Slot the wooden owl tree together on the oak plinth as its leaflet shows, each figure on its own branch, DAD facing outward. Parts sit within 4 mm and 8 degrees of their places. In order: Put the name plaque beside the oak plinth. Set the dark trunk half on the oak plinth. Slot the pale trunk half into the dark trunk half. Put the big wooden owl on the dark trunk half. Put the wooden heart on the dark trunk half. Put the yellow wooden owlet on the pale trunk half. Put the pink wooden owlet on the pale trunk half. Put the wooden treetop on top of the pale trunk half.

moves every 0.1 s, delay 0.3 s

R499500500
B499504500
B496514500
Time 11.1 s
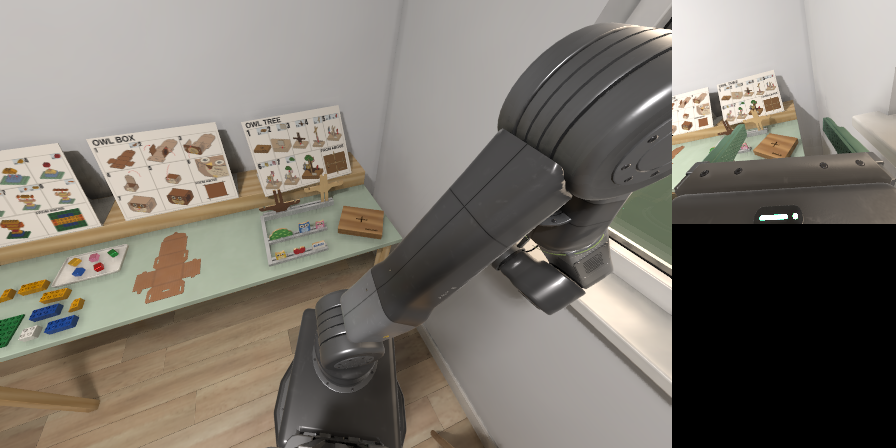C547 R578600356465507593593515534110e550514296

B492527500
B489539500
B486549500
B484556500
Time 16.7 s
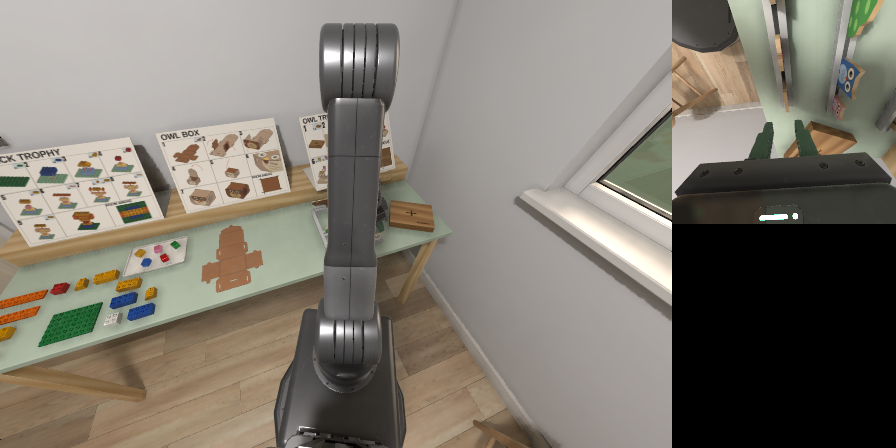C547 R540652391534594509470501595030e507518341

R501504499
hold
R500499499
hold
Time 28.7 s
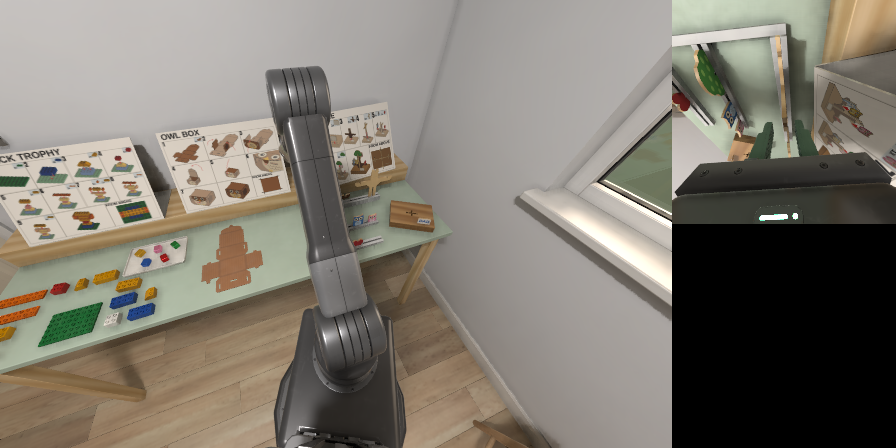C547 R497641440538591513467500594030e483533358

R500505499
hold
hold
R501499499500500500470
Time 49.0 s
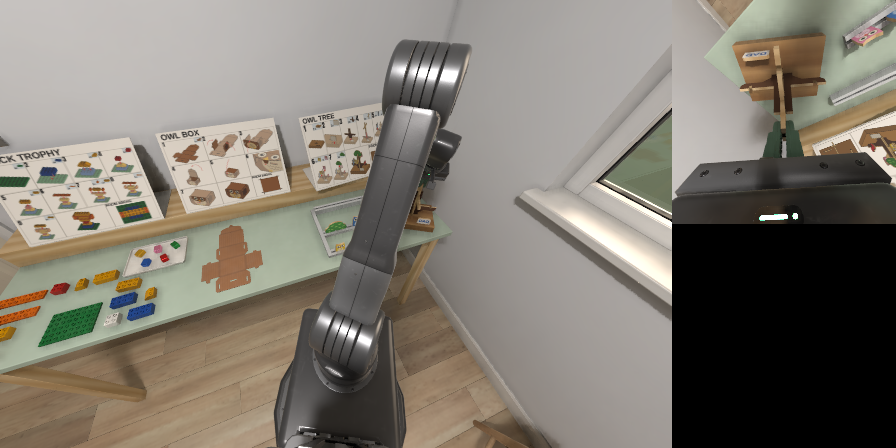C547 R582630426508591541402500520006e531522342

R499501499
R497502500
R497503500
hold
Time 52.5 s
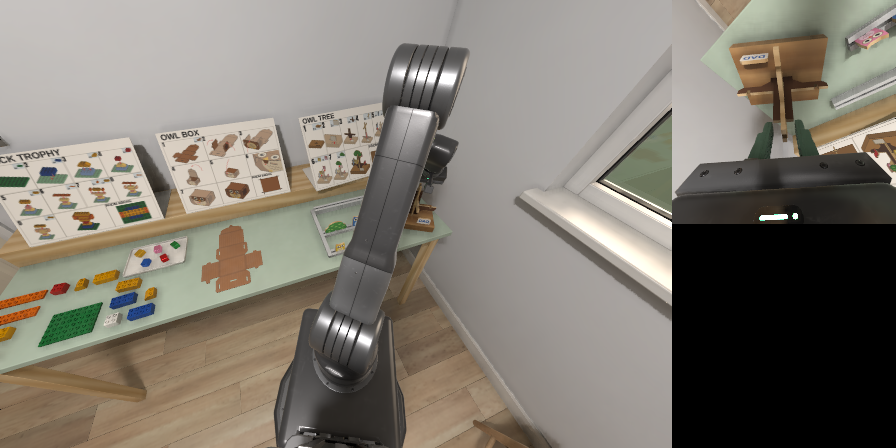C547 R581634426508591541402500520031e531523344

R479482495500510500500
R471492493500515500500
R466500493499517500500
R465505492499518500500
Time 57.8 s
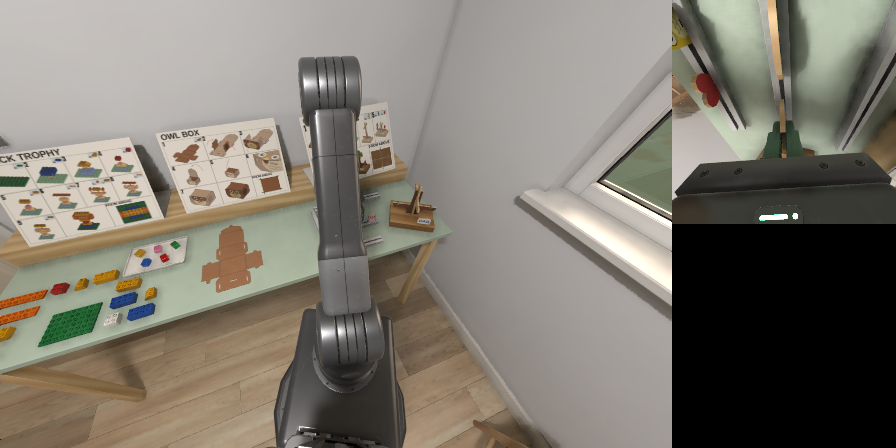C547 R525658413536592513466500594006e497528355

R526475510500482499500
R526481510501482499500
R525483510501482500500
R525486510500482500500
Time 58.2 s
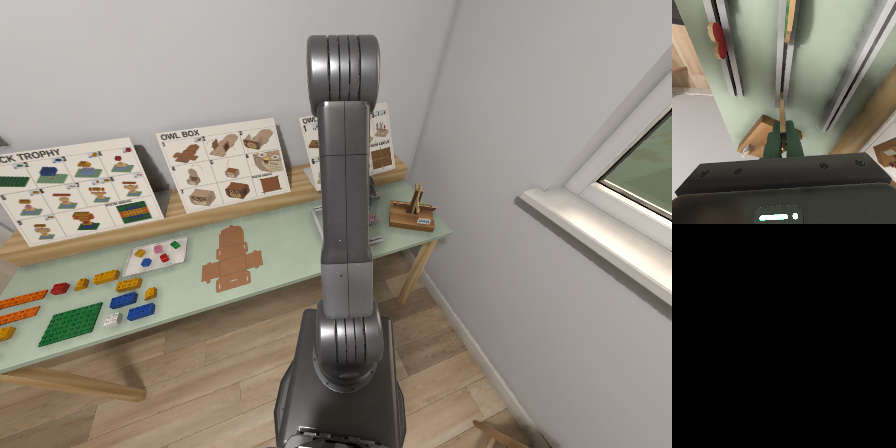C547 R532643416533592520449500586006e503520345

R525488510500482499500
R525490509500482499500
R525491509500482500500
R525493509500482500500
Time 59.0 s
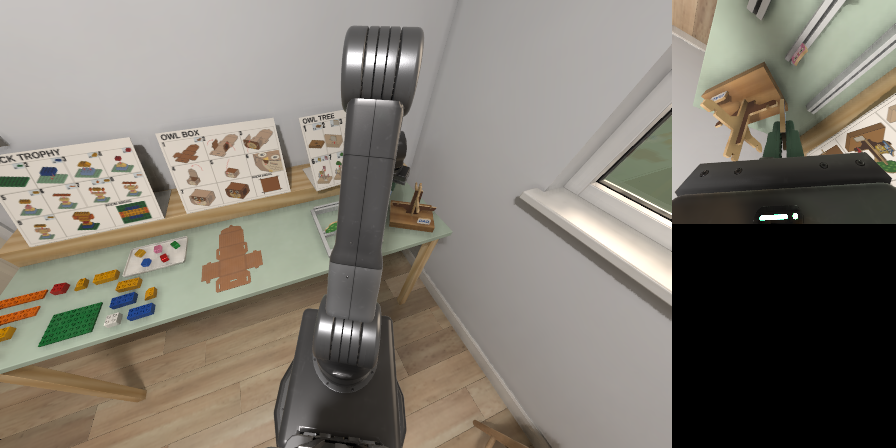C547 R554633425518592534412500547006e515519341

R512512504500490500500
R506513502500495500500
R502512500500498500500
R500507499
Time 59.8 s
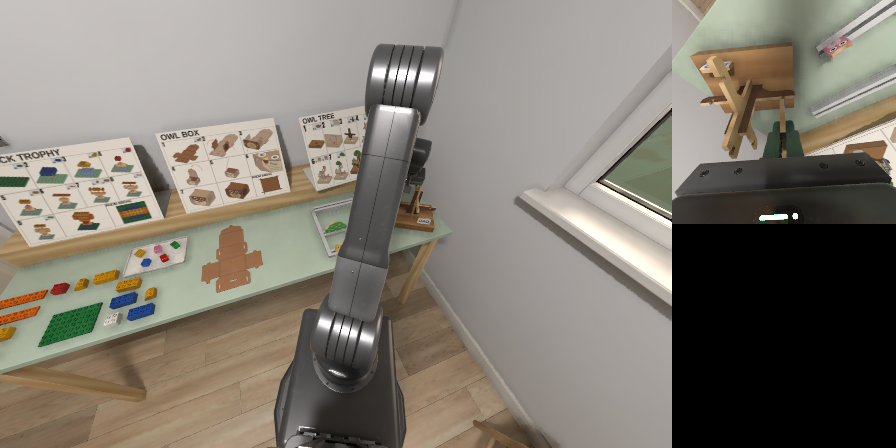C547 R566639430507592538402500519006e525524347

hold
R498499499
hold
hold
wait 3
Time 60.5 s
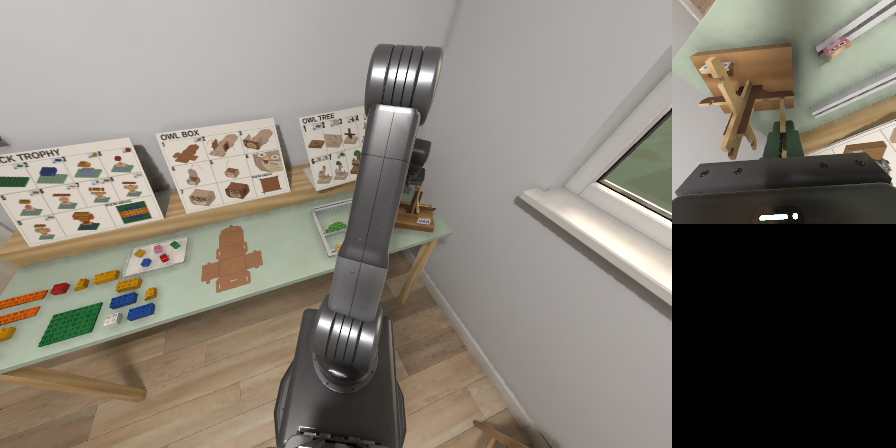C547 R565639430507592538402500519006e524524348

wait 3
R500507499
R500514499
R500515500
R499510500
R499507499
R499507499
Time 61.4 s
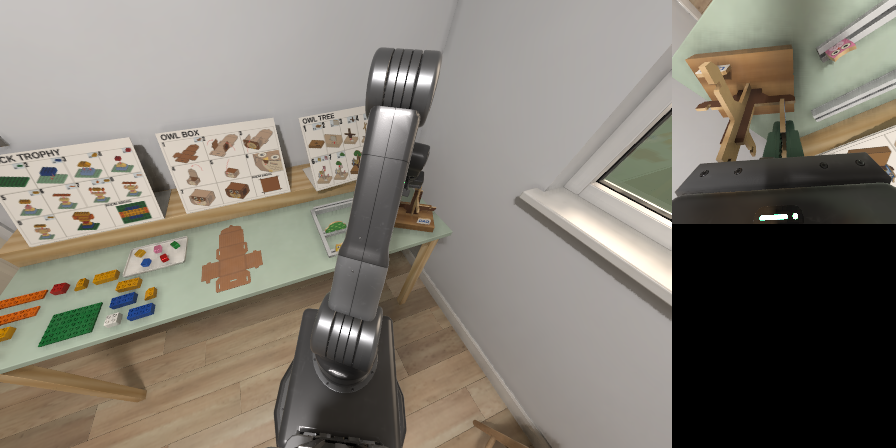C547 R565643430507592538402500519006e525525349

R500507499
R500507499
R500507499
R499507499
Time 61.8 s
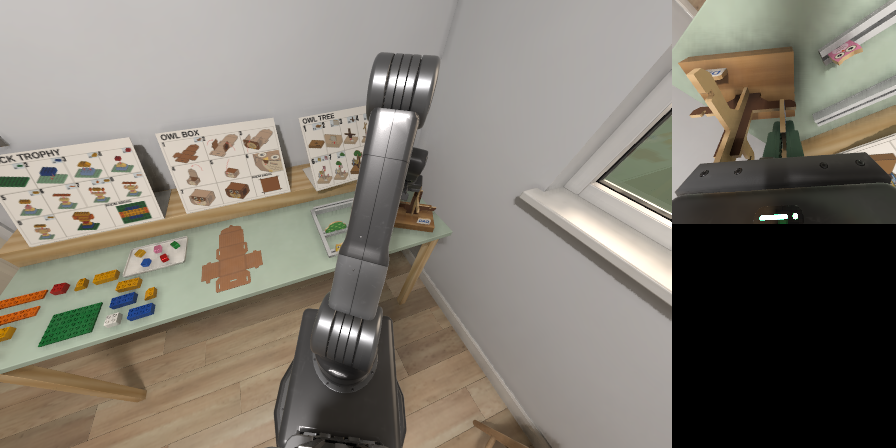C547 R565647430507592538402500519006e526527352

R499505499
hold
hold
hold
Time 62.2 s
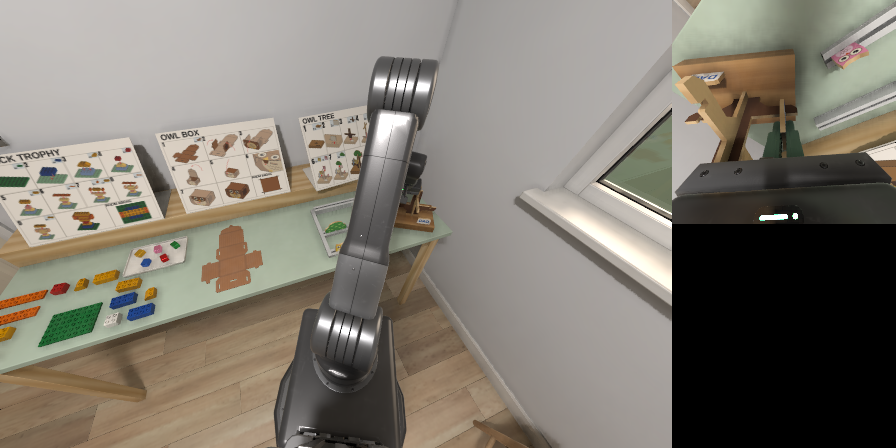C547 R565650430507592538402500519006e526529353

R500500499500500500524
hold
hold
hold
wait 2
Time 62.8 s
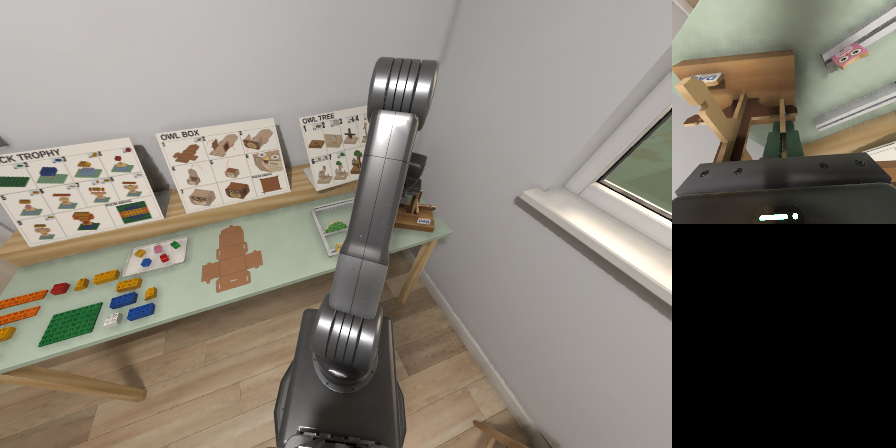C547 R565651430507592538402500519006e527529354

R499493500
R499484500
R499476498
R498473497500502500500
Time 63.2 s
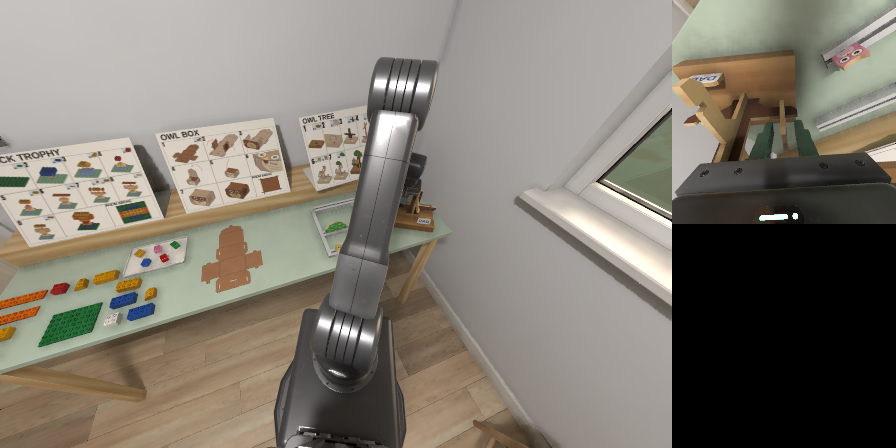C547 R565651430507592538402500519030e526529354

R492477492500505500500
R484485484500510500500
R478492478500515500500
R474497474500517500500
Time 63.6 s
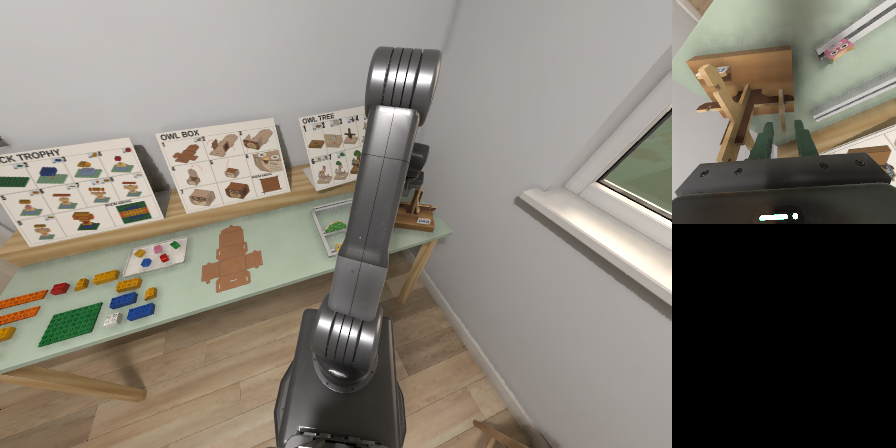C547 R565641429508592538402500521030e525525349

R472501473500518500500
R472503472500518500500
R472505472500518500500
R472506472500519500500
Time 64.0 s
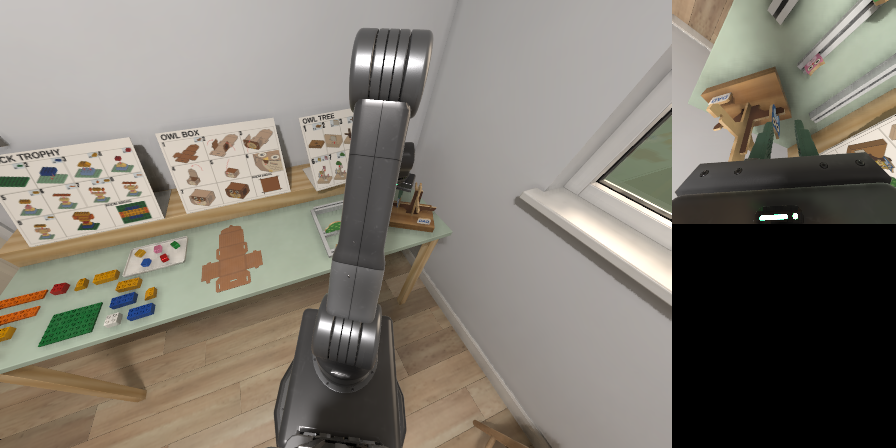C547 R555638419516592535409500542030e518519342

R472507472500519500500
R473509472500519501500
R473510472500519501500
R472511472500519501500
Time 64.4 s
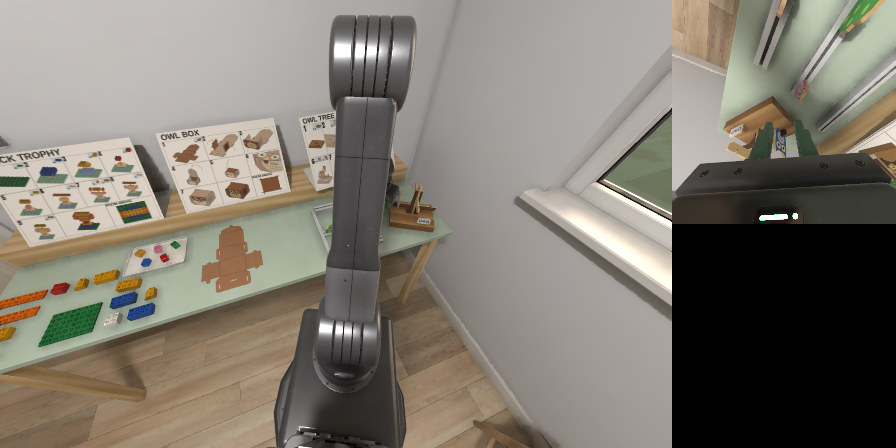C547 R543641408526592529424500565030e510516337

R472513471500518501500
R472515471500518501500
R476518474500517500500
R481520480500513500500
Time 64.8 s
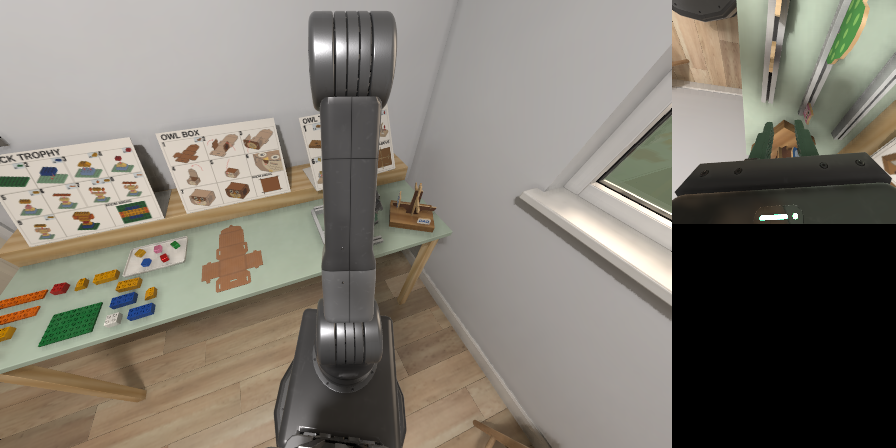C547 R531645396532592521445500584030e504515335

R488520487500509501500
R494517494
R498512498
R500505499
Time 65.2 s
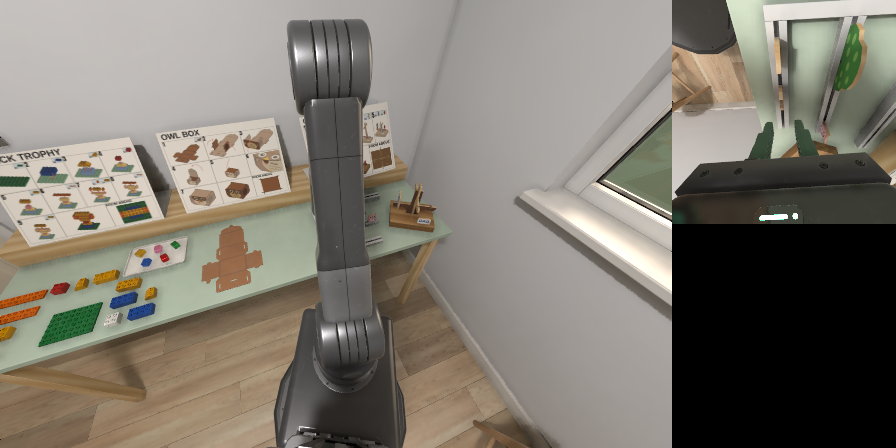C547 R522653386536592514465500594030e497517338

R501501499
hold
hold
hold
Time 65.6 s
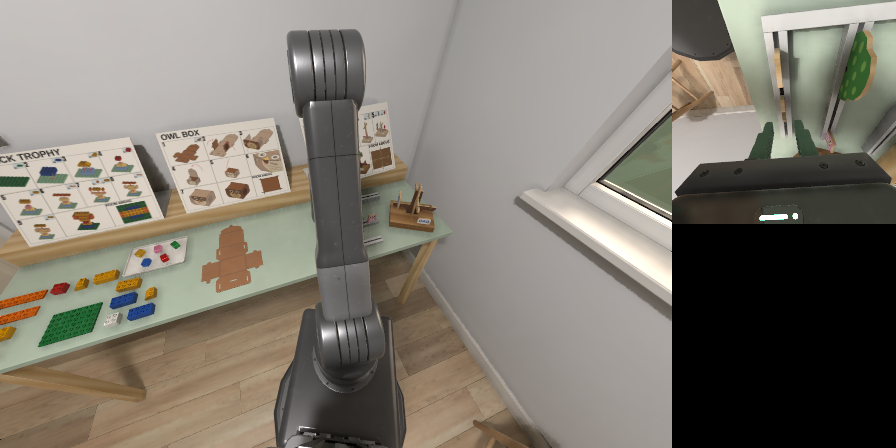C547 R521657385536593513467500594030e496519343

hold
hold
R501500500
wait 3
R500506499
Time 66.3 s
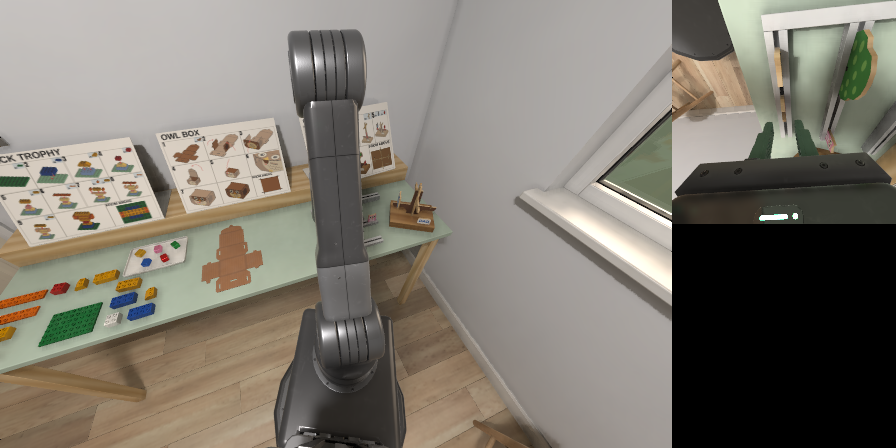C547 R521658385536593513467500594030e496519343

R501513500
R501517500
R500517500
R500514499500500500500
R500510499
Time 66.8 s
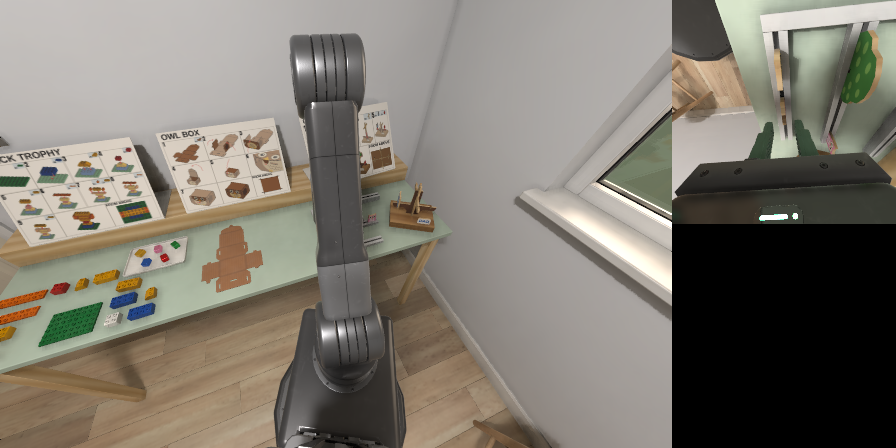C547 R521659386536593513467500594030e496521346

R500505499
hold
hold
R500500499500500500470
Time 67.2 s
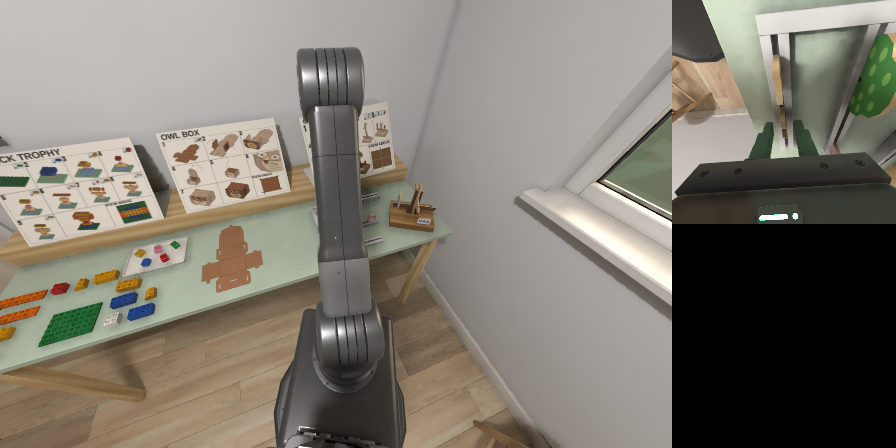C547 R521667386536593512467500594030e497526353

hold
hold
hold
hold
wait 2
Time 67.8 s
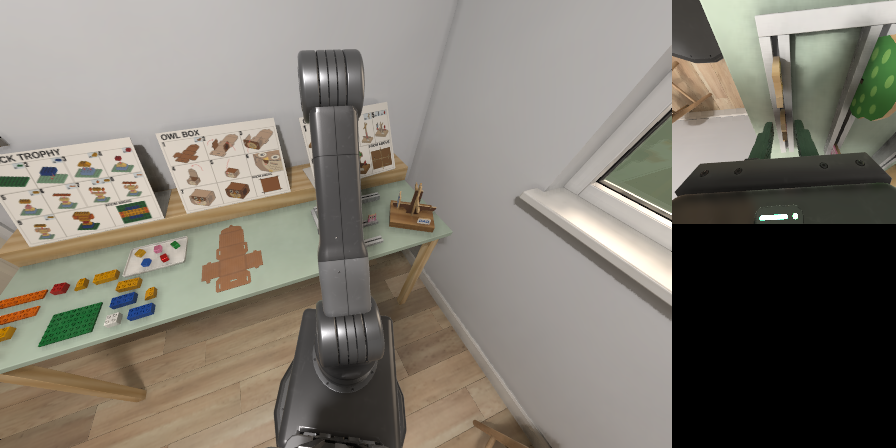C547 R521667386536593512467500594024e497526353

hold
R501498499
R501491500
R501483500
R506476502500498500500
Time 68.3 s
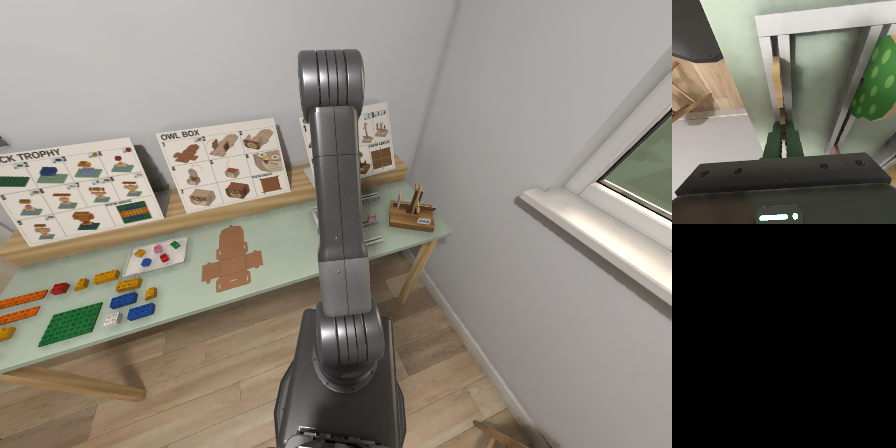C547 R521667386536593512467500594006e497526353

R513471506500495500500
R523467510500491500500
R531464514500489500500
R535464516500487499500
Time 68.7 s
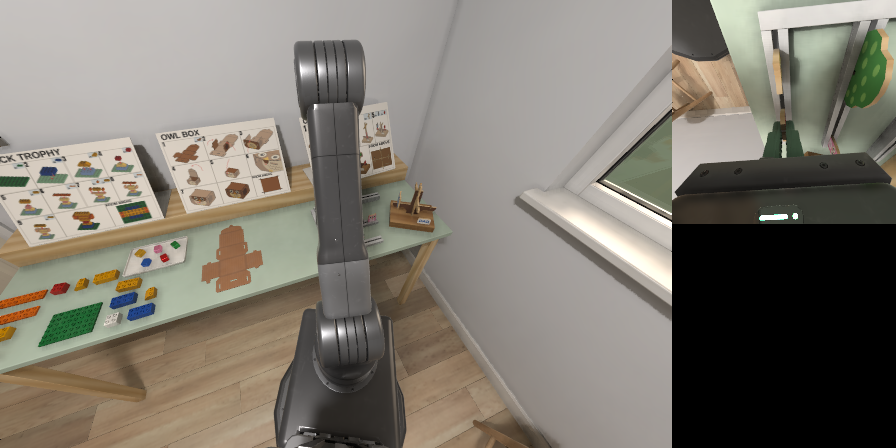C547 R522661386535593513466500594006e497522347

R536465517500486499500
R537467517500486499500
R538468518500485499500
R539470518500485499500
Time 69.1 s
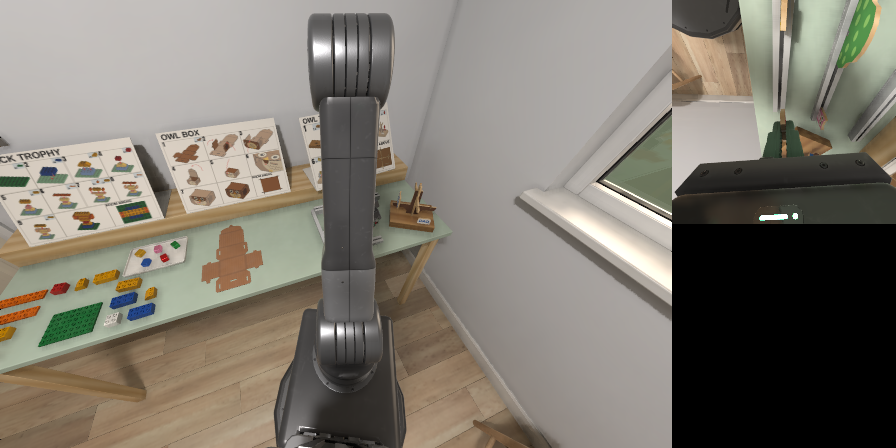C547 R534646392532593518451500587006e504514335

R540471518500485499500
R540473519500484499500
R541475520500483500500
R542478520500483500500
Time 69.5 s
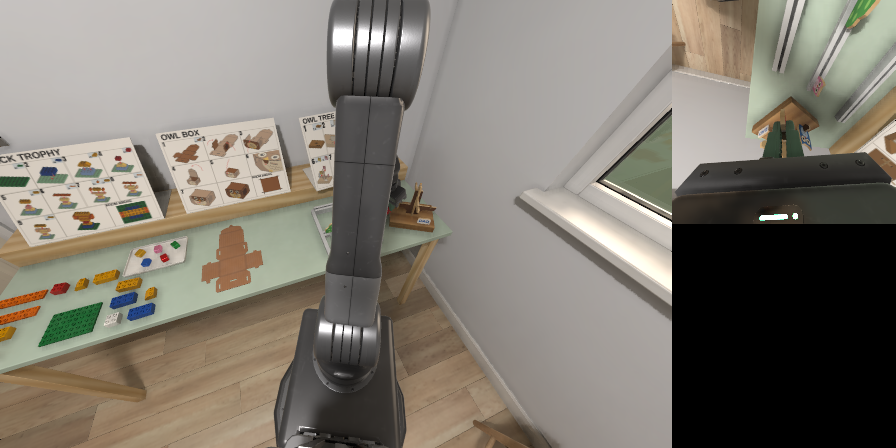C547 R551633400528593525434500575006e511511327

R543481520500483499500
R544486520500482499500
R545492521500482499500
R544504520500483499500
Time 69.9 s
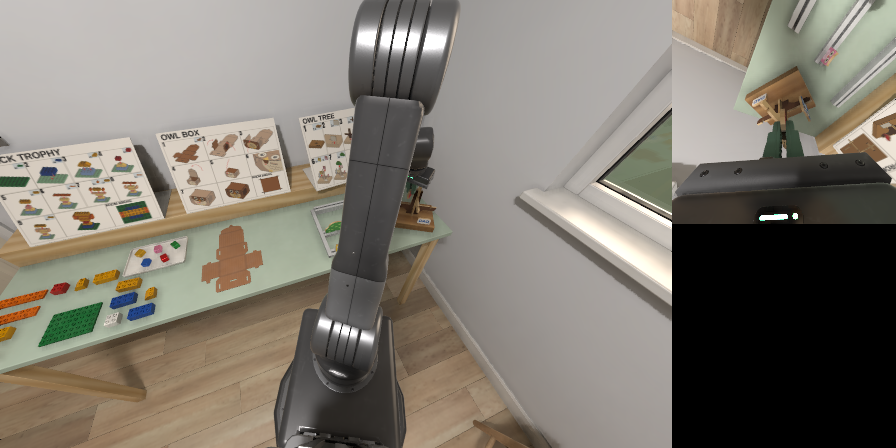C547 R568622409520593531417499556006e518512327

R540517518500484500500
R530531514501488500500
R520540509501492499500
R509538504501496499500
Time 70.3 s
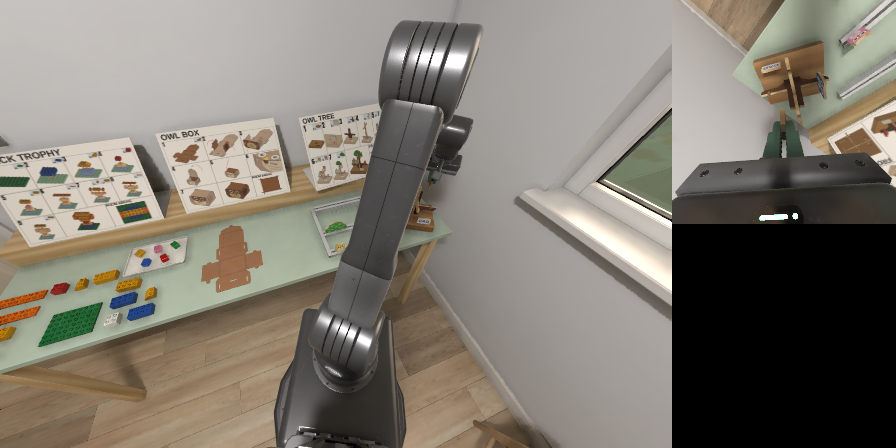C547 R588619418512593535406500533006e530518335

R503530501500498500500
R500521499
R499514498
R499506498
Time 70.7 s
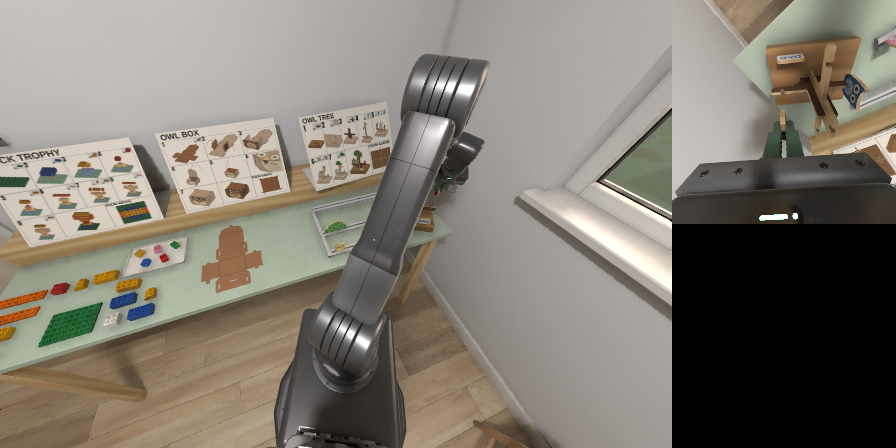C547 R598635422507592537402500520006e540527345

R499501499
hold
hold
hold
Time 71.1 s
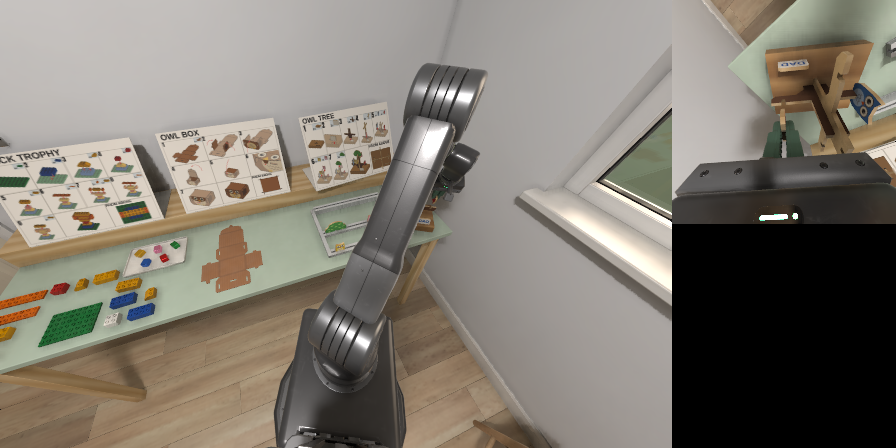C547 R598642422507593537402500519006e542530348

hold
R498499499
hold
R498498499
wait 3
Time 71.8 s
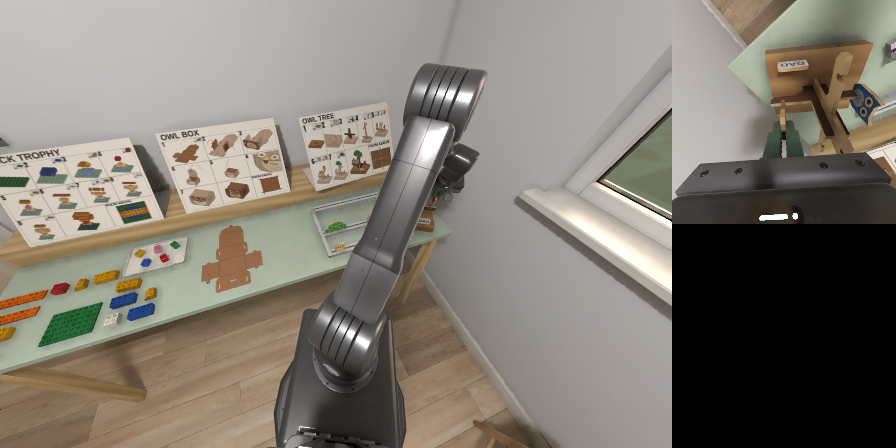C547 R598642422507593537402500519006e542530348

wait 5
R499507500
R500514501
R500515501
R499510500
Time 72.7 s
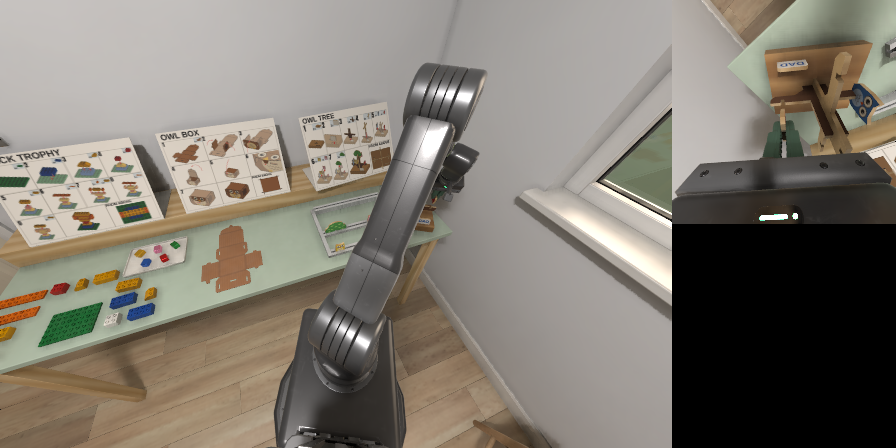C547 R598642422507593537402500519006e542530348

R498508499
R499507499
R499507499
R499507499
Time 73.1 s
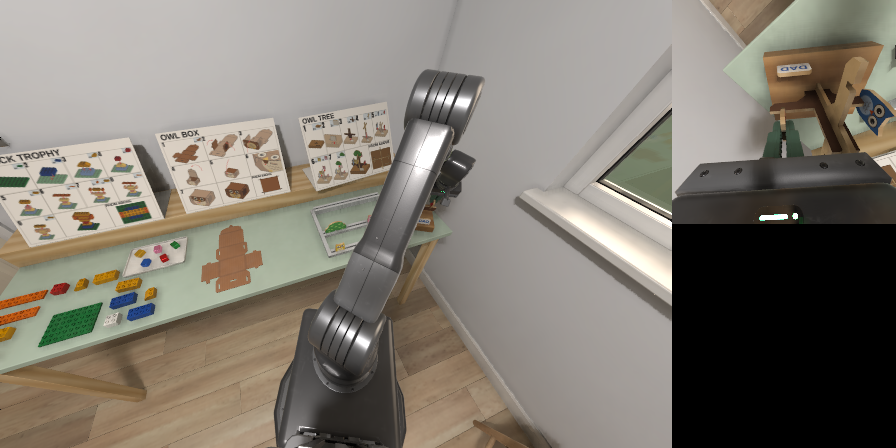C547 R598648423507593537402500519006e543533350

R499507499
R499507499
R499505499
hold
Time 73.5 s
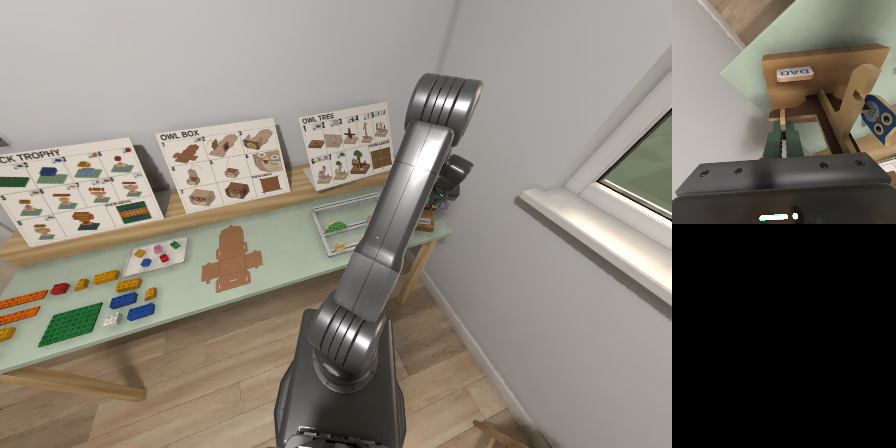C547 R598652423507593537402500519006e544534352

hold
hold
R499500499500500500524
hold
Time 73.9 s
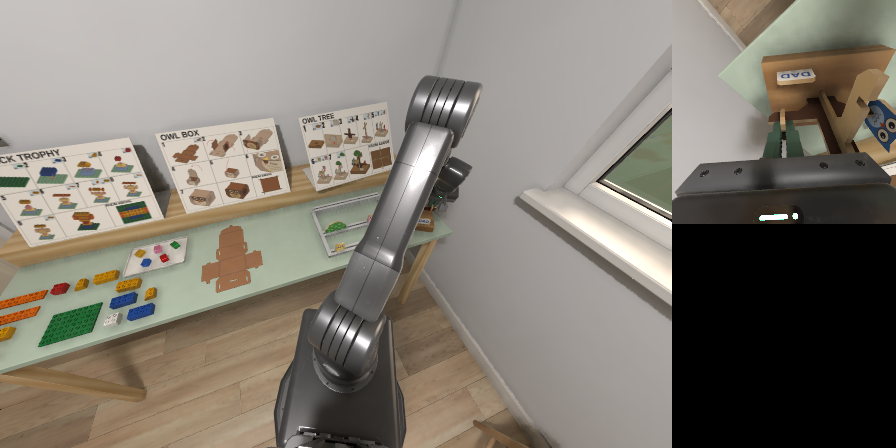C547 R598653423507593537402500520006e545535353

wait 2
R499499500
hold
R499497499
R499488499
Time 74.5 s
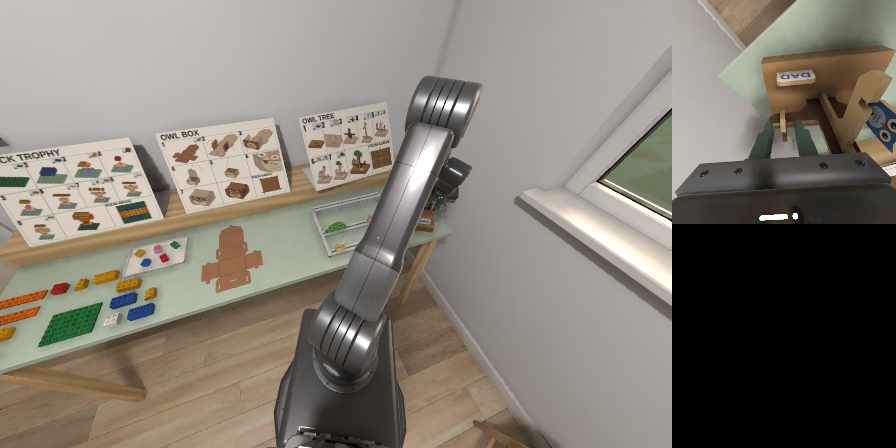C547 R598654423507593537402500520030e545535353

R499477499
R498465499
R496456498500501500500
R490450495500503500500
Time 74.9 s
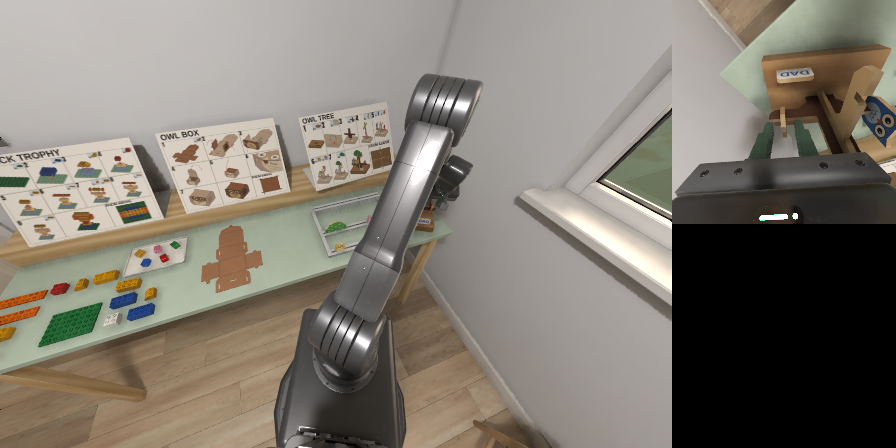C547 R598651423507593537402500519030e544535352

R484450493500505500500
R475454489500507500500
R468461485500510500500
R460472481500513500500
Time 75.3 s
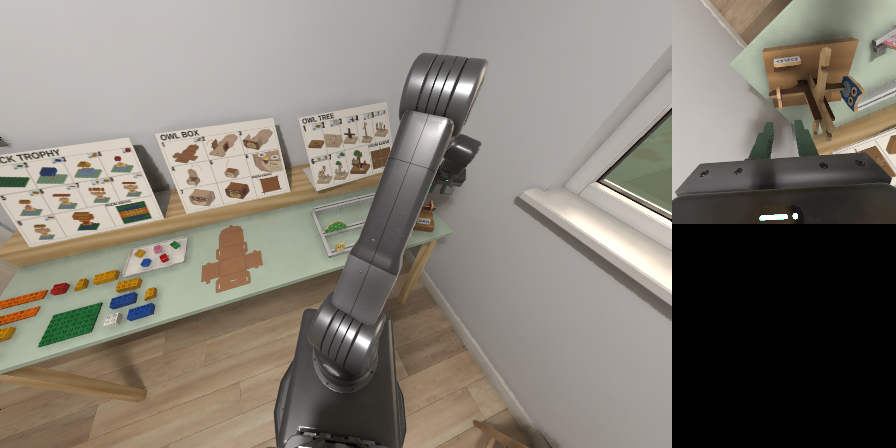C547 R595632421508593537403500523030e539526344

R455482479500514500500
R452492478500515500500
R451499478500515500500
R452506477500515500500
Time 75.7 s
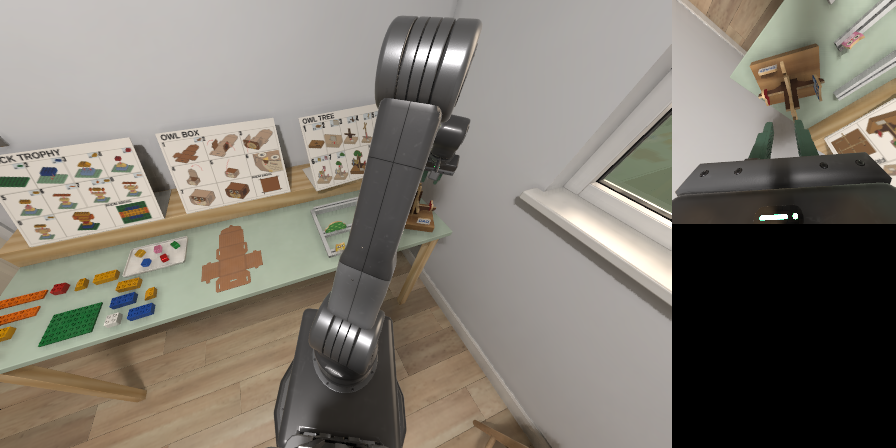C547 R580617415514592535408500538030e526516332

R453511477500515500500
R453515478500515501500
R453517478500515501500
R455519478500515501500
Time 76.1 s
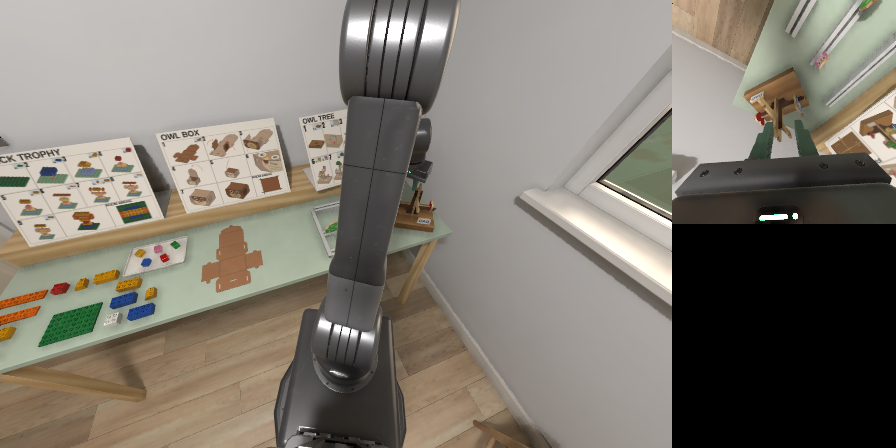C547 R560618405522592531418500558030e514510321

R455521479500515501500
R456524479500514501500
R457526479500514501500
R458527480500514501500
